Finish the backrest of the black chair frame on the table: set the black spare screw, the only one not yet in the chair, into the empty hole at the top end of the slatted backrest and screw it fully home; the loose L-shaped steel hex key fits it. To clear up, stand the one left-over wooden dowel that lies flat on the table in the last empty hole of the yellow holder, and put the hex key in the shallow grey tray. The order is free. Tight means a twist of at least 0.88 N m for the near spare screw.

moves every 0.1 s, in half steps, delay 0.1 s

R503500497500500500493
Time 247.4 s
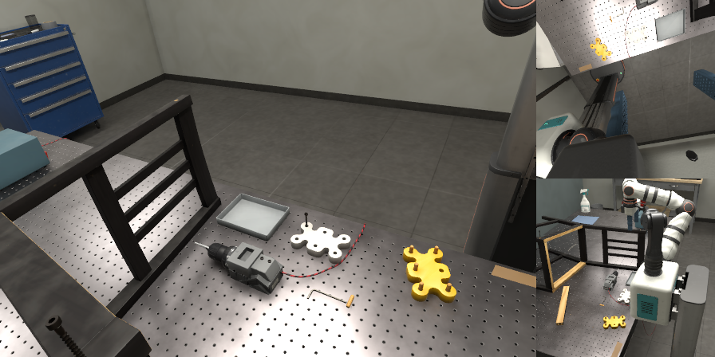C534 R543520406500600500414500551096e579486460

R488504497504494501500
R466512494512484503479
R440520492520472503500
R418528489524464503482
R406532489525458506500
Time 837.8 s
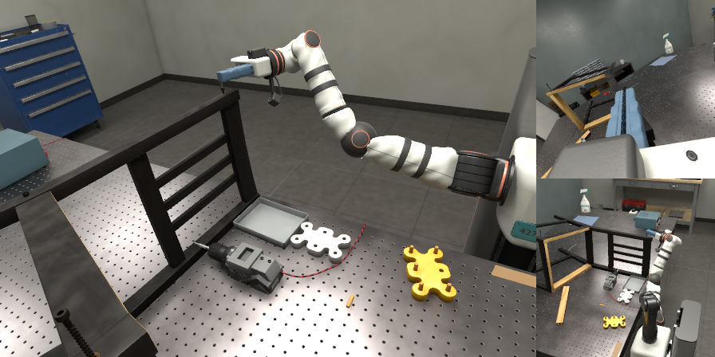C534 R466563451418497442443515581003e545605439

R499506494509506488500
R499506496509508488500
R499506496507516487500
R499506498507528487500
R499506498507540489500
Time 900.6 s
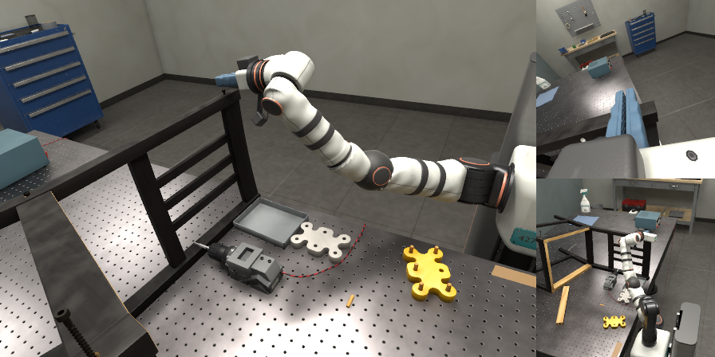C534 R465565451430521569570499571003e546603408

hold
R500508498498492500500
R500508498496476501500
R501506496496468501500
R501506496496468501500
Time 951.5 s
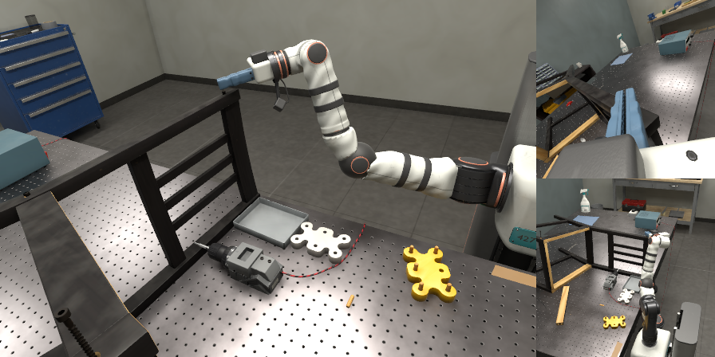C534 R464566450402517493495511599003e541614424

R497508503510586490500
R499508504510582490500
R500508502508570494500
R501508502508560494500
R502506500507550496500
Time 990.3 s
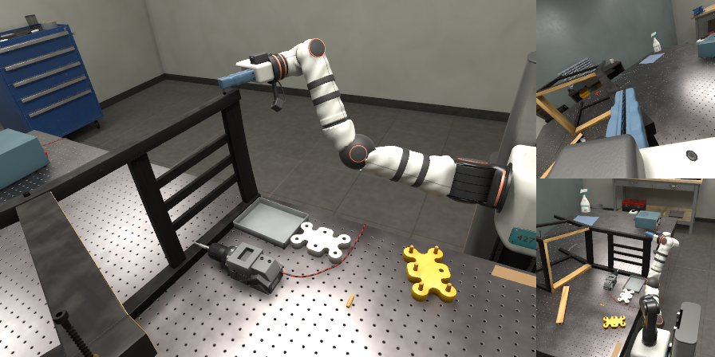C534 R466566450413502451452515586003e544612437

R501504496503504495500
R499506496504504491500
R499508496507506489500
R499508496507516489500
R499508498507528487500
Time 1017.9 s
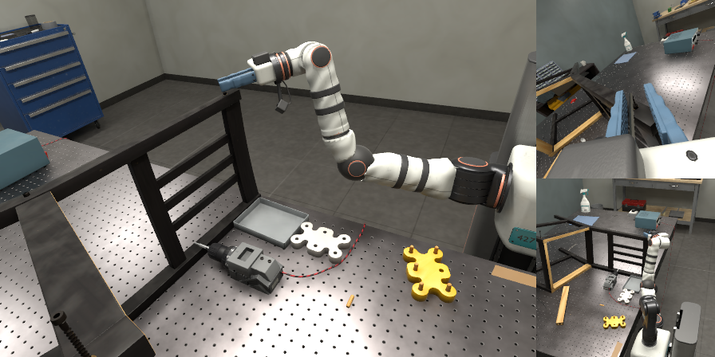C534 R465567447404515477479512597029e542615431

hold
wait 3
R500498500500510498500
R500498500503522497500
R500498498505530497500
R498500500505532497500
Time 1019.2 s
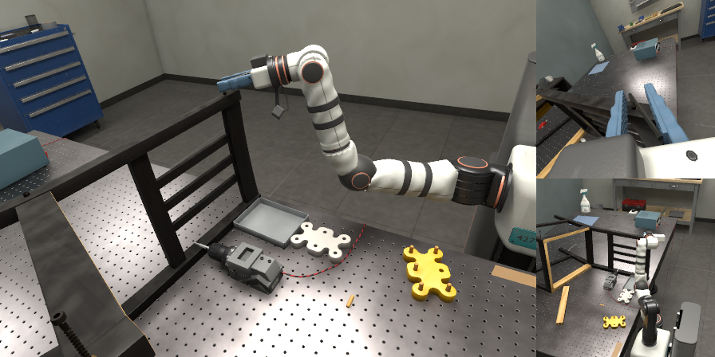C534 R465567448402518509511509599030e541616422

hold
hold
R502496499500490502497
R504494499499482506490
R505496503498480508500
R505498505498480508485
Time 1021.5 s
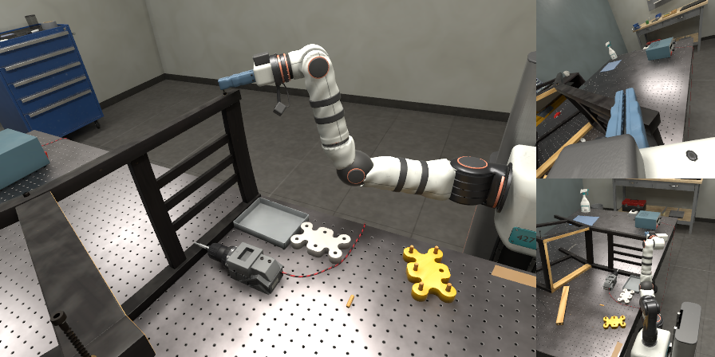C534 R465566450401515497498510599003e541617428

R501494496
R501494496500502500500
hold
R503496497
hold
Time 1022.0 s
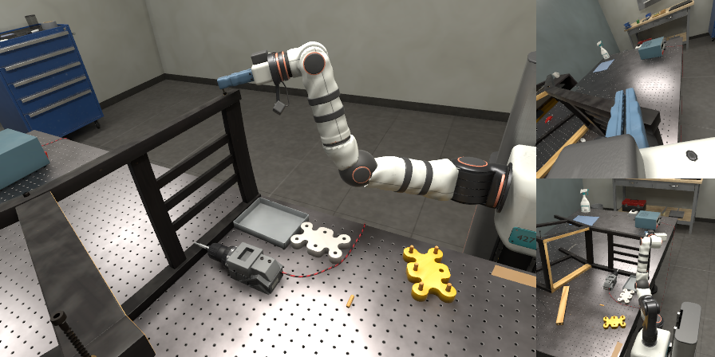C534 R465566450402518503505509599003e542614423

hold
hold
hold
R502500500
hold
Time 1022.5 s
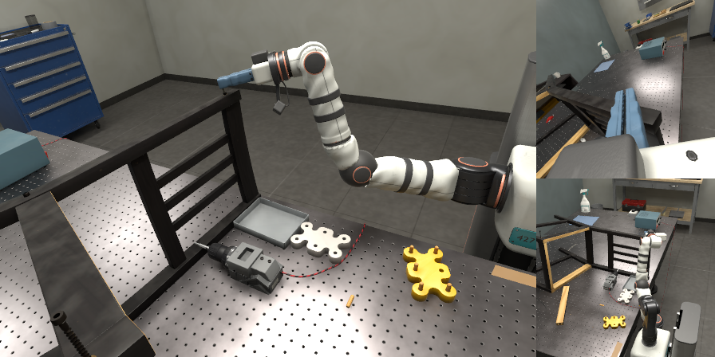C534 R465566449402518503504510599003e542614422

R500500500499498494500
R498498501499496485500
R500498502499494479500
R500500500499492479500
R503498497500492484500
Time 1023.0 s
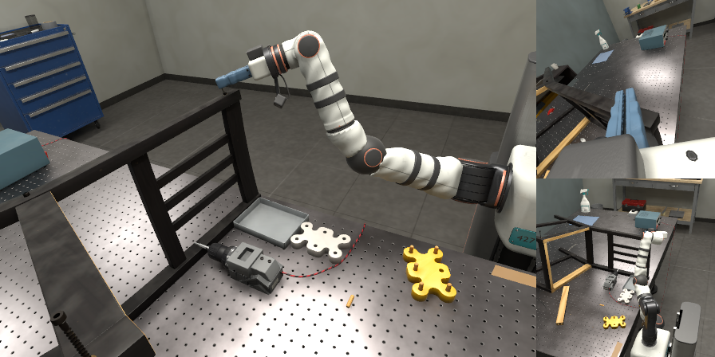C534 R464566450404529498501510599003e545603419

R505498497500494492500
hold
hold
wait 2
R502502499500502498500
R502504499502504499500
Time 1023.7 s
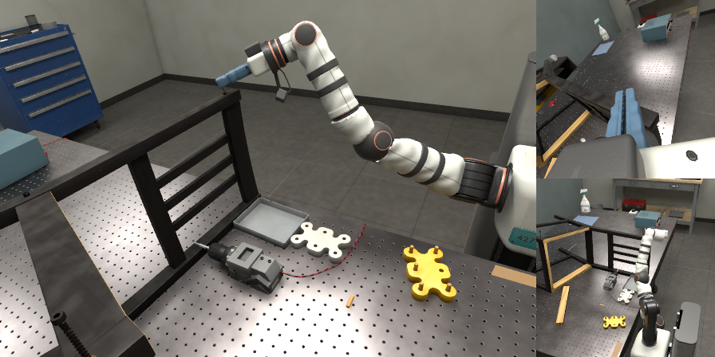C534 R464566450406535495498511599003e549595420

R500502498502504500500
R500502498500504500500
R498502500500506502500
R500502500501506504500
R500502498501504506500
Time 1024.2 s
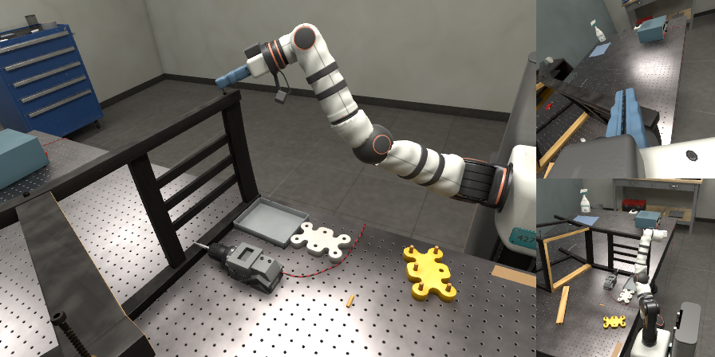C534 R464566450406534499503510599003e548597419

R502502499501504506500
hold
hold
R500502498500500500500
hold
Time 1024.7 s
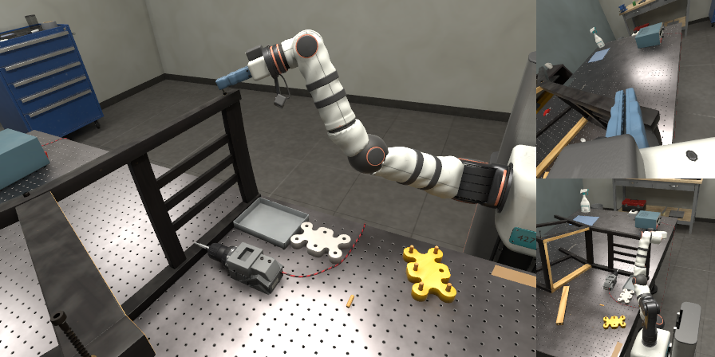C534 R464566450405530502505510599003e545602418

hold
R500504498501502504500
R502504499500502510500
R502504499500500510500
R505504497502498509500
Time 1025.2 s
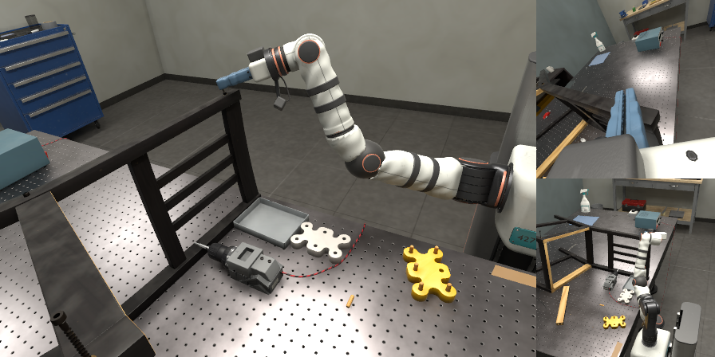C534 R464566450403524503506510599003e543609420

R503504497503500507500
R503504497501502504500
hold
hold
hold
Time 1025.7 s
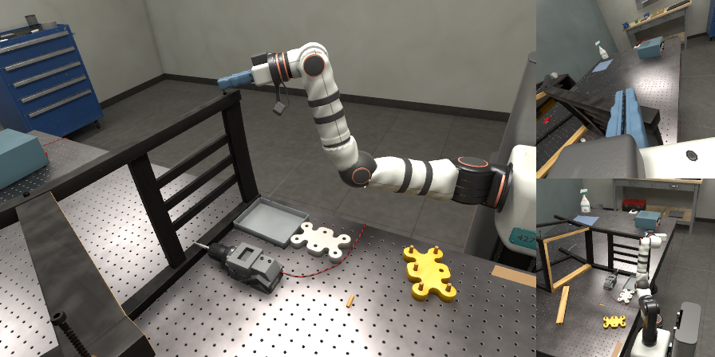C534 R465566450402518504506509599003e541615423

R502504499500514498500
R502504499502528499500
R500504498505534497500
R500506498503534495500
R500506498504534493500
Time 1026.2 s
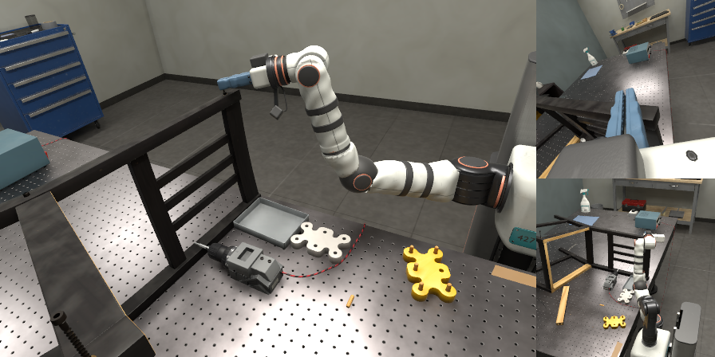C534 R465566450405518524526507596003e541616417

R502506499504530493500
R502504499501518496500
R500504498499508498500
hold
hold
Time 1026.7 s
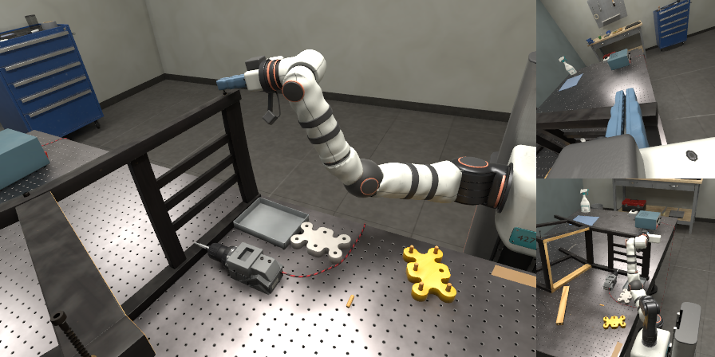C534 R465567450411519541542504591003e542614412

hold
R502506499501518496500
R502506500503532495500
R502506500504536493500
R502506499501534494500
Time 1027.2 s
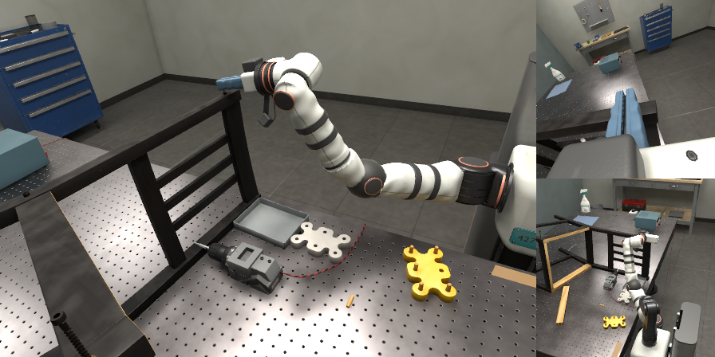C534 R465567451418520554555502584003e543613410

R502506499501530494500
R502504499501526494500
R502504499501516496500
hold
hold
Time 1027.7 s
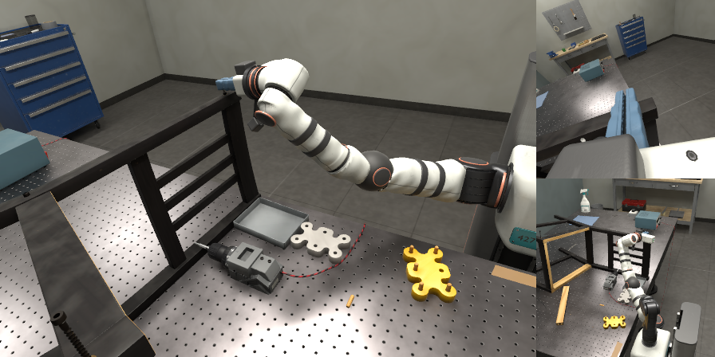C534 R465567451430520569570499571003e545606407

hold
hold
R502504499501512496500
R502504499501518496500
R502504499500514498500
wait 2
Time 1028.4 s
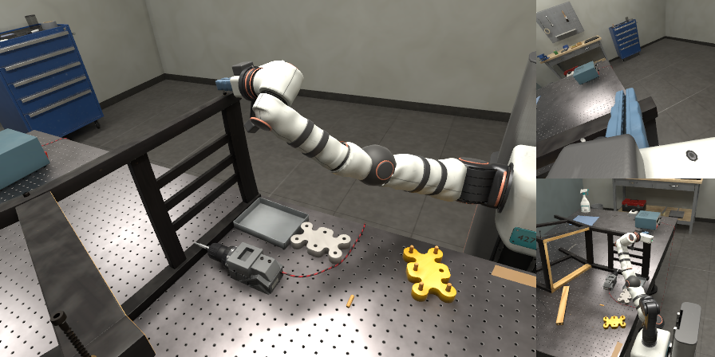C534 R465567451435520574575498566003e546603408

hold
R503506497
Re492508498
R500506498e486512497
Re486512499
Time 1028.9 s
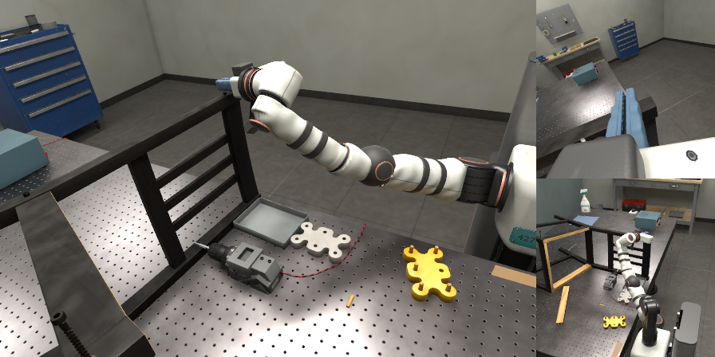C534 R465567451436520574576498565003e546604408

Re487510503
Re490508506
Re492506506
R500504498e495502505
hold
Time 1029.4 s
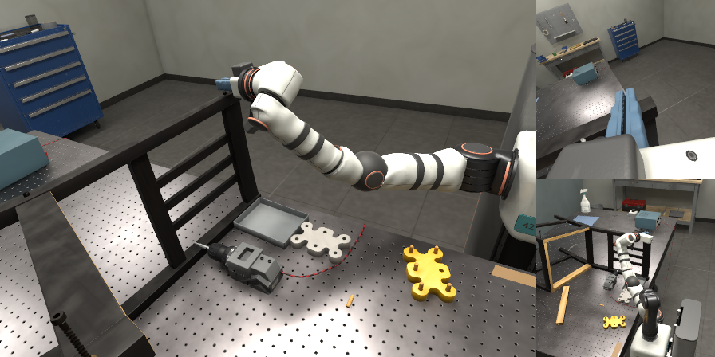C534 R465567451436520574576498565003e542607408

hold
hold
hold
R502506499499510496500
R502506499501520496500
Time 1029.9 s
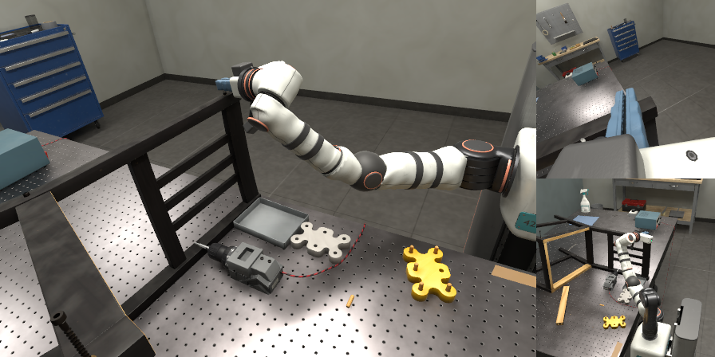C534 R465567451438520576577498563003e542606408

R502506499501522496500
R502506499499522496500
R502506499499516496500
R502504499501512496500
hold
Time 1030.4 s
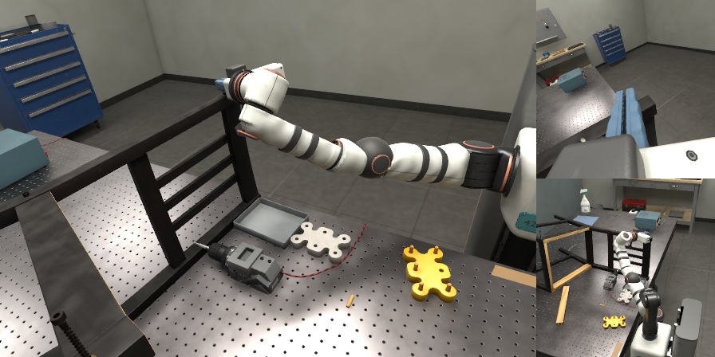C534 R465567451449519584585496553003e544597408

hold
R507504497499506498500
hold
hold
R507504497499500498500
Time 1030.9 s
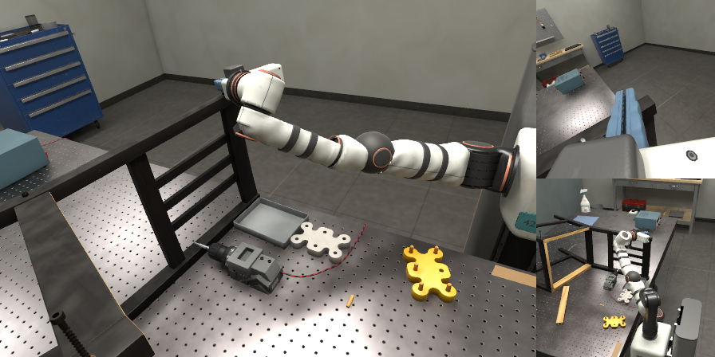C534 R465567451450519585586495551003e545596408

R505504497496494499500
R505504497496492499500
R505504497496492499500
hold
hold
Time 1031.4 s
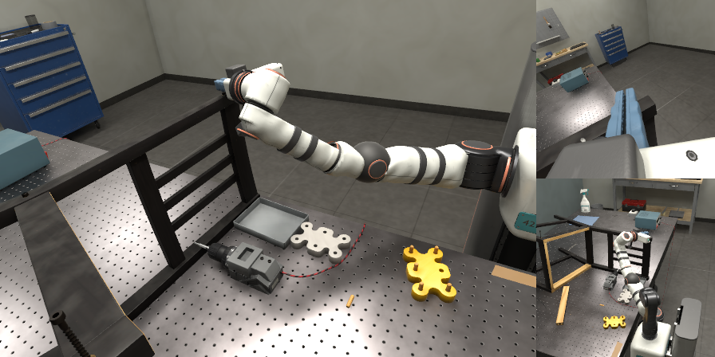C534 R465567451446519582583496555003e543601408

hold
hold
hold
R503504497497492497500
R501504496496486499500
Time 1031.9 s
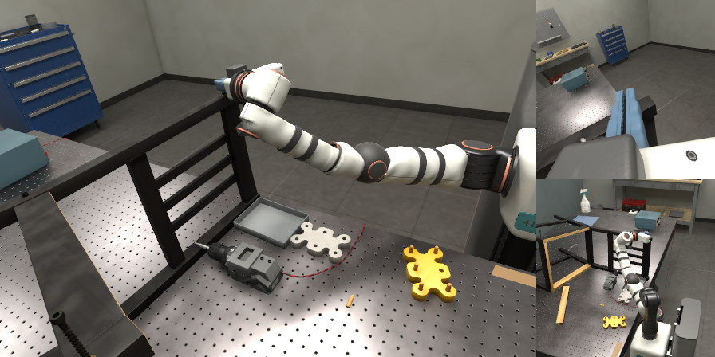C534 R465567451445519581582496556003e543601408

R501504496494484499500
R501504496494484499500
hold
hold
hold
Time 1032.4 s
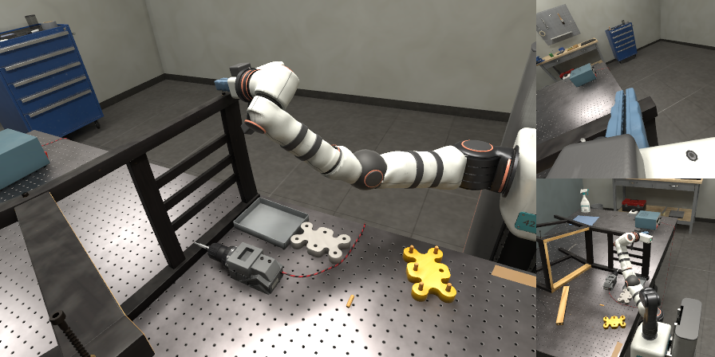C534 R465567451438519576577497564003e542606408

hold
hold
R503504497496492499500
R503504497496486499500
R501504496496486499500
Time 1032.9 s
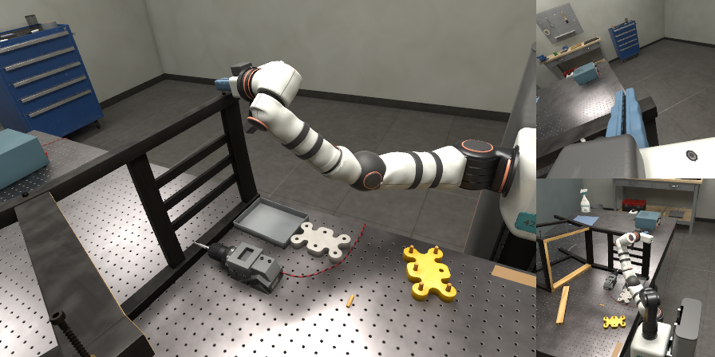C534 R465567451435520573574499567003e542607409

R501504496498488500500
R501502496498492500500
R503502497499496498500
hold
hold
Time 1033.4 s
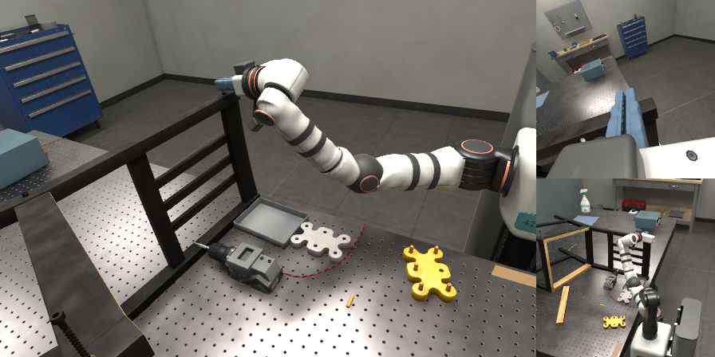C534 R465567451429520568569499572003e541610410

hold
hold
R501500496
R501498496
R501496496
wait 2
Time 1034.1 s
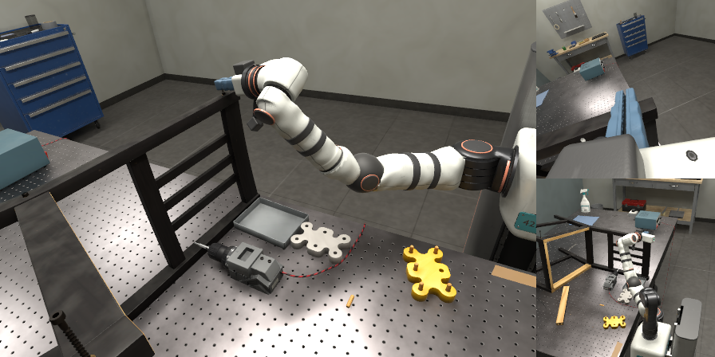C534 R464567451430521568569499572003e541609410

R503496497
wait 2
R503498497500506500500
R503502497500512500500
R502502499502518499500
R502502499503524497500
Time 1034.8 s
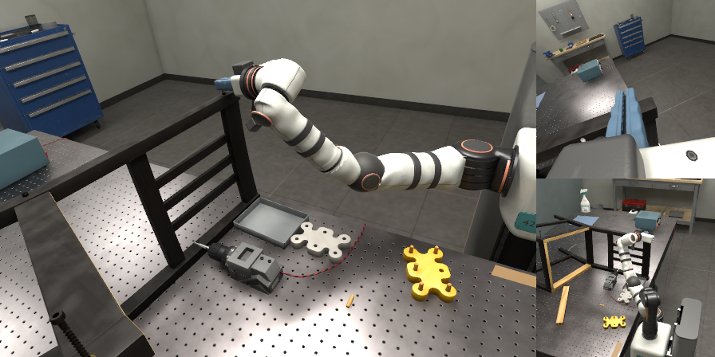C534 R465567451433520571572499569003e542608409

R502502499502526499500
R503502497502522499500
R503500497504518499500
R503500497504514501500
R505498497504510501500
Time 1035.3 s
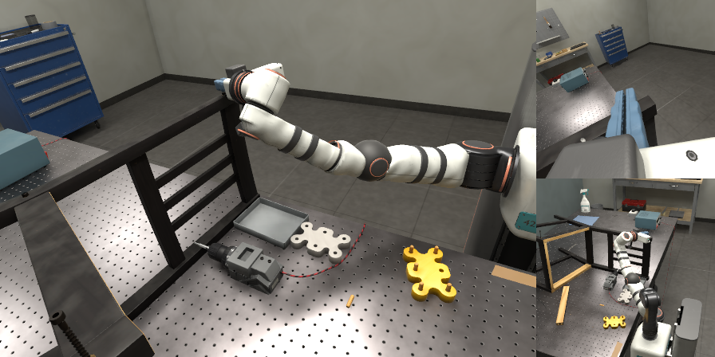C534 R464566451448518583584496554003e544598408

R507496496
hold
R509496496
hold
hold
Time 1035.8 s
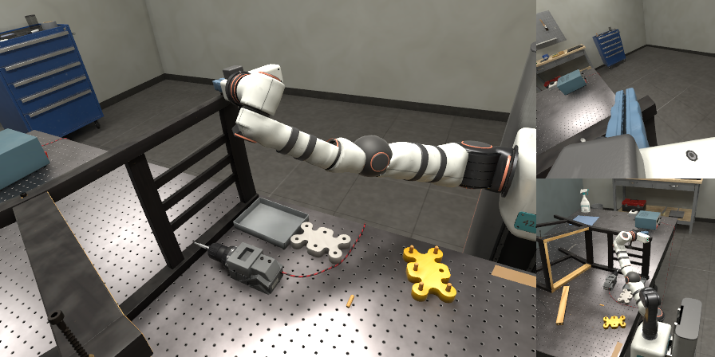C534 R464566451449517584585495552003e544597408

hold
R507498496500500500500
R505500497500496500525
R503500497
hold
